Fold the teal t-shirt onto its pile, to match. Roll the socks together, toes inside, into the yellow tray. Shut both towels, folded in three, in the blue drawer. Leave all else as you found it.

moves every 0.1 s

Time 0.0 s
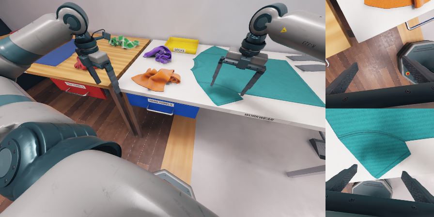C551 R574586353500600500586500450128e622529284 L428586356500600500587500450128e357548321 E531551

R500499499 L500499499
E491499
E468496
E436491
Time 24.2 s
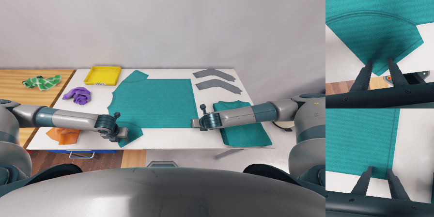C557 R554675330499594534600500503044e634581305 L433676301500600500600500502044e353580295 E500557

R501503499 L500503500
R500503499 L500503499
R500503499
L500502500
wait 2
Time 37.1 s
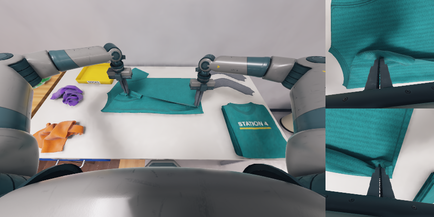C557 R552645353500596474600500501003e620558324 L435639373500600492600500501003e373556322 E500557

R500485488507500500500 L500464471e485481490
R500485487506500500500 L500464469501501500500e486480490
R500485486506500500500 L500463469502501500500
R500484486505500500500 L500463467503500500500
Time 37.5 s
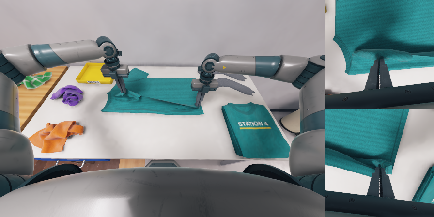C557 R552640349500598481600500501003e624555321 L435627364500600493600500500003e367549318 E500557

R500485484505500500500 L500463467503500500500
R500486484505500500500 L500466465503500500500
R500488482505500500500 L500470465503500500500
R500491481505500500500 L500478463503500500500
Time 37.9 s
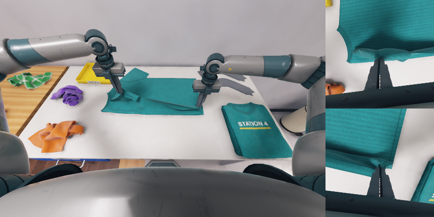C557 R552636344500599487600500500003e628553318 L435616353500600498600500501003e361544312 E500557

R501495479506500500500 L500486461503500500500
R500500476506500500500 L500494458
R500504473507500500500 L500499456e488499487
R500507471507500500500 L500503455e488499487
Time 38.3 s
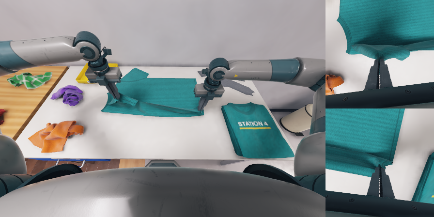C557 R552636337500600494600500500003e632553315 L435613341500600501600500501003e357543307 E500557

R500509470506500500500e507507492 L500507455
R500514470e507510493 L500514458
R500516471e504510495 L500519462
R500517475 L500522469
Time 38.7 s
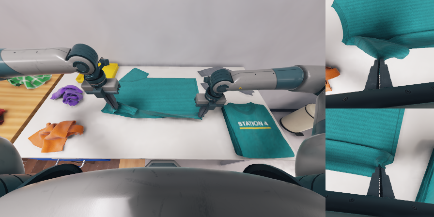C557 R552639328500600500600500500003e634556313 L435617327500600501600500501003e354544304 E500557

R500514481 L500520476
R500510488 L500513485
L500506492
hold
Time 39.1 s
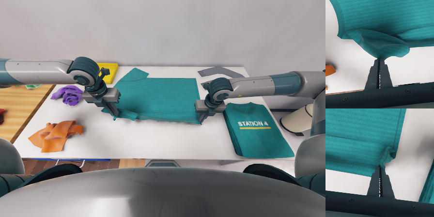C557 R552643323500600499600500500003e634559312 L435622321500600500600500501003e353547303 E500557

hold
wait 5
R500499499501500500500
hold
hold
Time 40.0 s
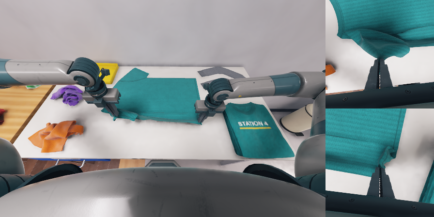C557 R552644323500600500600500500003e634559312 L435622321500600500600500501003e353547303 E500557

hold
hold
R500500498 L500504494499500500500
R500501496499500500500 L500508488497500500500
R500503493 L499515480494500500500
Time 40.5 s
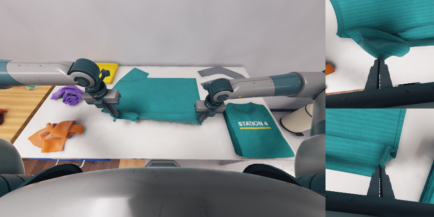C557 R552644323500600500600500500003e634559312 L435623320500600499600500501003e353548303 E500557

R500505490498499500500 L499519473492501500500
R501506489 L499523469491501500500
R501506489498499500500 L499524467491500499500
R500506489498500500500 L499524467490500499500
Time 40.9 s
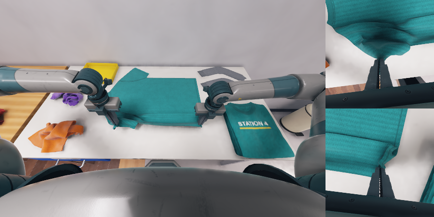C557 R552646320500600498600500501003e635560311 L435630311500599490600500500003e352552302 E500557

R500506489498500500500 L499524467490500500500
R500506488498500500500 L498524467490500500500
R500506489498500500500 L499523468490500500500
R500506490498500500500 L499520472491500500500
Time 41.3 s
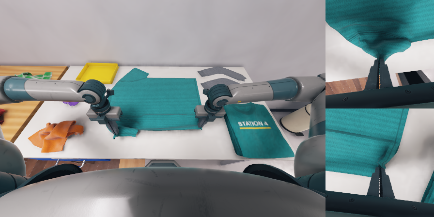C557 R552648316500600496600500501003e635562311 L434638300500598478600500501003e352558301 E500557

R500505492498500500500 L499515477493500500500
L500509486
L500504492
hold
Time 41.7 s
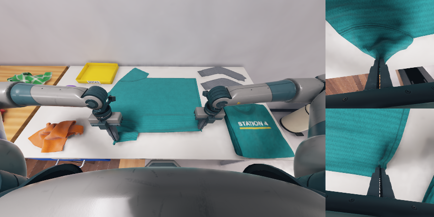C557 R552649315500600494600500501003e635563310 L434643295500596472600500501003e352562300 E500557

hold
hold
hold
R500497501499500499500 L500495504
R500495504498500499500 L500490510
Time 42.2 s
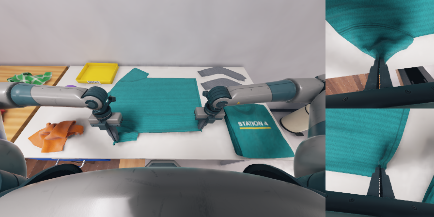C557 R552649315500600493600500501003e635563311 L434642295500596472600500501003e352562300 E500557

R500493508497500499500 L501483518
R500491512496500500500 L501478523
R500491514495500500500 L502476528e506483510
R500491515494500500500 L501477530e506483510
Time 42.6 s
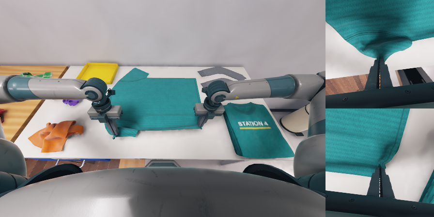C557 R552647318500599489600500501003e634561312 L434637302501596472600500501003e353557302 E500557

R501492515494500500500 L501479532e507483511
R501493516494500500500 L501481532
R500494516493500500500 L501482533499500500500
R500495516492500500500e489494511 L501483533498501501500
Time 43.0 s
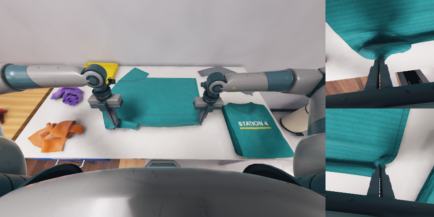C557 R552644324500598482600500501003e632559314 L434630313500596472600500501003e355552305 E500557

R500496516491500499500 L501485535497501501500
R500497517491500499500 L501486536497500500500
R500497517491500500500 L500489536497500500500
R500497516491500500500 L501491535497500500500
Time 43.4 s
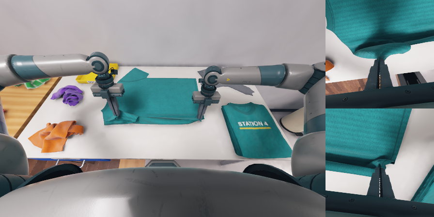C557 R552644329501596471600499501003e628558318 L435626324500595468600500500003e359550310 E500557

R500498516491500500500 L501497534495500500500
R501500515490500500500 L501502533495500500500
R500503515489500500500 L500509532494500500500
R501505515488500500500 L500515532494500500500
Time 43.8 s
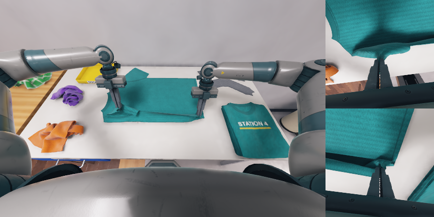C557 R552644334501592460600500501003e623559321 L435626336500593462600500500003e364551315 E500557

R500506514488500500500 L501519531494500500500
R501506513489500500500 L501522530494500500500
R501506512489500499500 L501522529494500500500
R501506511490500499500 L500522528494500501500
